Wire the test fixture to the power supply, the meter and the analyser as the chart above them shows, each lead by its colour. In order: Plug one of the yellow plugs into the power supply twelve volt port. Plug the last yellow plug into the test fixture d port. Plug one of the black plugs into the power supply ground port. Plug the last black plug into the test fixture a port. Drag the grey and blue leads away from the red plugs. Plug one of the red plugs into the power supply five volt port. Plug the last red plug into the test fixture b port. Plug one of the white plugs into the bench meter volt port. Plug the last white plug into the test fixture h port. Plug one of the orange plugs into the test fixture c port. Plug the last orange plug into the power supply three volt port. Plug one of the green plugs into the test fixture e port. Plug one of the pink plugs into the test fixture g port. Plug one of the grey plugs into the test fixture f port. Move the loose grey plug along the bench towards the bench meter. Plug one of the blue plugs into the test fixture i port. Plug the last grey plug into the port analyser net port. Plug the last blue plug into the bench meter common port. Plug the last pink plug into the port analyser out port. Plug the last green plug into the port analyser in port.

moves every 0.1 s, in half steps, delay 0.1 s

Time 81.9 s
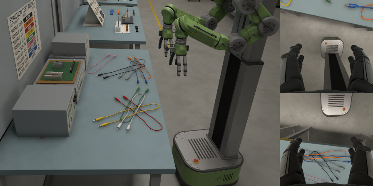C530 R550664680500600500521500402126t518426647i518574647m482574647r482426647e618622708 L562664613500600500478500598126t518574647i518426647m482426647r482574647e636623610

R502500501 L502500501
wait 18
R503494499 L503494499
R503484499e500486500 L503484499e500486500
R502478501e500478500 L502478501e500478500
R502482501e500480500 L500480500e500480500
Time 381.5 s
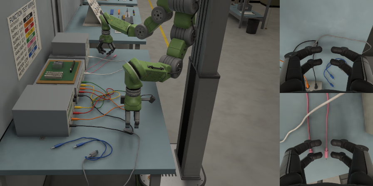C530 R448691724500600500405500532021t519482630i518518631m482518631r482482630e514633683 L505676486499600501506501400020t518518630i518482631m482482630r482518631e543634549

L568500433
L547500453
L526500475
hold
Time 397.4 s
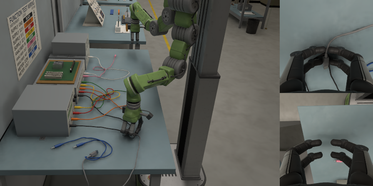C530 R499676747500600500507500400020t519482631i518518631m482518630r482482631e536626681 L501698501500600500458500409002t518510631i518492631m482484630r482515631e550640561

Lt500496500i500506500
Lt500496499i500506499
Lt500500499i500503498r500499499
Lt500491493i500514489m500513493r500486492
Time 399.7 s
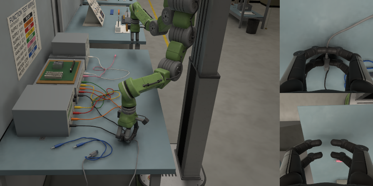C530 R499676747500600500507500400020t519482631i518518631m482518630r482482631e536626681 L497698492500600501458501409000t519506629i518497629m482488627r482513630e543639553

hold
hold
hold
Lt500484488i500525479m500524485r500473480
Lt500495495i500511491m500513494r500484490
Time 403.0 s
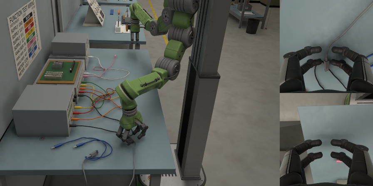C530 R499676747500600500507500400020t519482631i518518631m482518630r482482631e536626681 L503697489514599510420517442023t519520631i518481630m482481631r482520630e539635545

L511516509
L512508507
Lr500500501
L505508503
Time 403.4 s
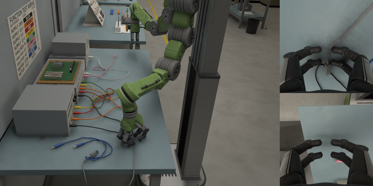C530 R499676747500600500507500400020t519482631i518518631m482518630r482482631e536626681 L504698490513599510420516443022t519519630i518481630m482481631r482519630e540636546

Lt499501502
hold
L507506504r500501502
L509506508
L511506509t500502502
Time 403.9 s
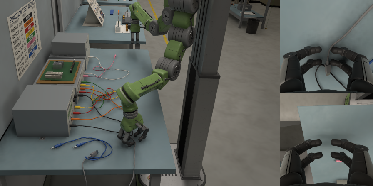C530 R499676747500600500507500400020t519482631i518518631m482518630r482482631e536626681 L504698490513599510420516443022t518519630i518481630m482481631r482519630e540636547

L513506510t500502502
L511506509r500501502
hold
L505506503t500501502r500501502
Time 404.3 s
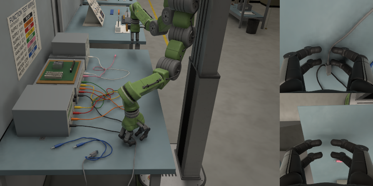C530 R499676747500600500507500400020t519482631i518518631m482518630r482482631e536626681 L506698491513599510420516443023t518520630i518481630m482481631r482519631e541636548

hold
Lm500501500r500500501
Lt500495500i500505500m500505500r500495500
hold
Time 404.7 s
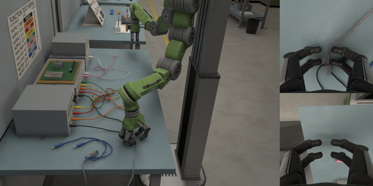C530 R499676747500600500507500400020t519482631i518518631m482518630r482482631e536626681 L506698491513599510420516443021t518519631i518482630m482482631r482518631e541636548

L505506503m500505500r500495500
Lt500497500i500505500m500505500r500495500
Li500505500m500505500r500495500
Lt500498501i500505500m500505500r500495500
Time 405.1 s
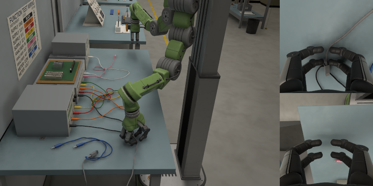C530 R499676747500600500507500400020t519482631i518518631m482518630r482482631e536626681 L506698491513599510420517443010t518513630i518488630m482488631r482512630e541636548

Lt500497501i500505500m500505500r500496501
Li500505500m500501500r500496501
Lt500497501i500505500r500501500
Lt500496500i500505500m500500499
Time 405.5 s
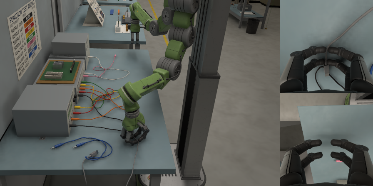C530 R499676747500600500507500400020t519482631i518518631m482518630r482482631e536626681 L506698491513599510420517443002t518510630i518492631m482489632r482509631e541636548

Lt500496500i500506500
Lt500496500i500506499
Lt500496497i500508494m500508495r500492496
Lt500487491i500520484m500520486r500480487
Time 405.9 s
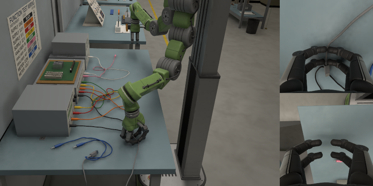C530 R499676747500600500507500400020t519482631i518518631m482518630r482482631e536626681 L506698491513599510420517443000t518509631i518494632m482491630r482510630e541636548

Lt500481484i500529473m500529477r500471477
Lt500480484i500529472m500529475r500471475
Li500529473m500528476r500472476
Lt501482486i500528475m500528477r500472477
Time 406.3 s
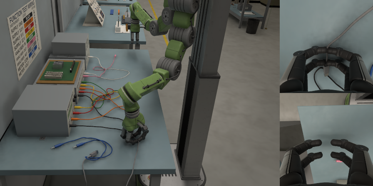C530 R499676747500600500507500400020t519482631i518518631m482518630r482482631e536626681 L506698491513599510420517443000t518506628i518497629m482493629r482507629e541636548

L503500499
L503498499
hold
L502498501t500485490i500524481m500524483r500476483
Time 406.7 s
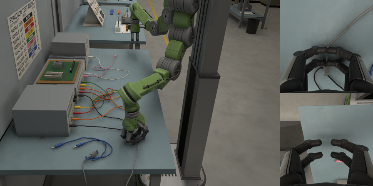C530 R499676747500600500507500400020t519482631i518518631m482518630r482482631e536626681 L506698491513599511420517443000t519506628i518497629m482493629r482508629e541636548

L502488501496500502500t500489493i500519486m500519488r500481488
L502474501493500508500t499492496i500515491m500514492r500485492
L502468501489500515500
L503468502486500520500
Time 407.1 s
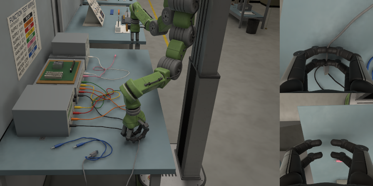C530 R498676747500600500507500400020t519482631i518518631m482518630r482482631e536626681 L506694491508599506419510442000t518507630i518496631m482493630r482508630e544636551

L504478500487500518500t500491494i500515489m500515490
L503490499
hold
hold
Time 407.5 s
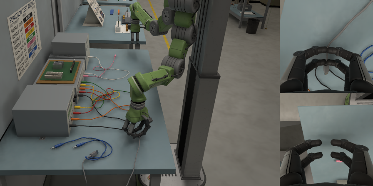C530 R499676747500600500507500400020t519482631i518518631m482518630r482482631e536626681 L506691491500600500419500442000t518507630i518496631m482493630r482508630e547637555

hold
hold
hold
L501496503
L488482509
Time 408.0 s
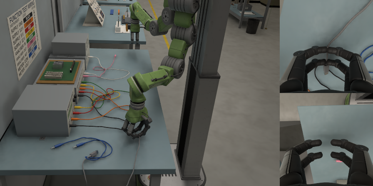C530 R499676747500600500507500400020t519482631i518518631m482518630r482482631e536626681 L506691491501600500419501442000t518507630i518496631m482493630r482508630e547637555

L470466515500502500500
L448446526500504500500
L435430537500506500500
L428426553502506501500
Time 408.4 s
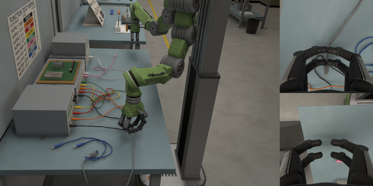C530 R499676747500600500507500400020t519482631i518518631m482518630r482482631e536626681 L498683495501600500418500443000t518507630i518496631m482493630r482508630e544635554

L429434572502506501500t500489493i500518487m500518488r500482488
L436448592502508501500t500487491i500521483m500521485r500479485
L445462609502510501500t500485489i500524480m500524482r500476482
L451470617502510501500t501483487i500526477m500526479r500474479
